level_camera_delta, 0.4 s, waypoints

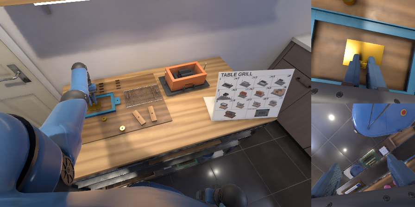R 242 750 17, 0 100 0, -97 0 23, 94. L -402 718 531, 11 93 -36, -96 0 -29, 17. Base. Camera 1620, 0 81 59, 100 0 0

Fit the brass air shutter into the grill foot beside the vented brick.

R500500500 L498458504502500501491 B500500500
